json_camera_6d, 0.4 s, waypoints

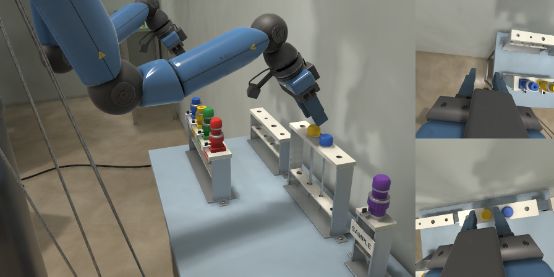R 241 -54 905, 54 70 48, 25 41 -88, 41. L -59 -237 1300, 55 72 43, 17 41 -90, 41. Base. Camera 584, -4 -90 -43
{"right": {"position": [0.241, -0.054, 0.905], "rotation": [0.805, -0.591, -0.043, 0.252, 0.406, -0.878], "gripper": 0.041}, "left": {"position": [-0.059, -0.237, 1.300], "rotation": [0.818, -0.565, -0.106, 0.167, 0.410, -0.897], "gripper": 0.041}, "base": [0.000, 0.000, 0.000]}

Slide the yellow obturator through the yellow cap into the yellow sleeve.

{"right": {"position": [0.241, -0.028, 0.916], "rotation": [0.804, -0.592, -0.051, 0.245, 0.409, -0.879], "gripper": 0.041}, "left": {"position": [-0.059, -0.237, 1.300], "rotation": [0.818, -0.565, -0.106, 0.167, 0.410, -0.897], "gripper": 0.041}, "base": [0.000, 0.000, 0.000]}
